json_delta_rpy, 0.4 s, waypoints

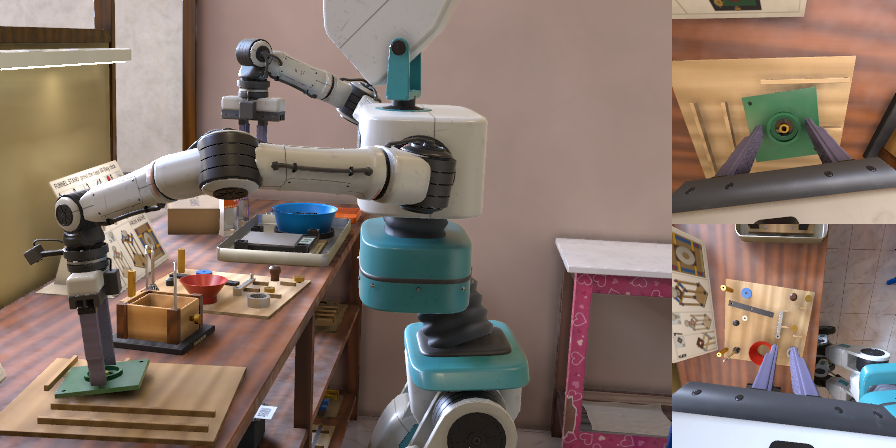R 370 -370 274, 0 0 -100, -97 24 0, 22. L 549 232 37, -12 0 -99, 8 -100 -1, 79. Base. Camera 170 1712 573, 1 -98 -19, -100 -1 3

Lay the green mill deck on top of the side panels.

{"right": {"position": {"x": -0.2, "y": 0.2, "z": -0.3}, "rotation": {"roll": 0.0, "pitch": -0.3, "yaw": 0.0}}, "left": {"position": {"x": -0.1, "y": 0.0, "z": 0.2}, "grip": 0.37}, "base": {"forward": -0.2, "left": 0.0, "turn_left": 0.0}}
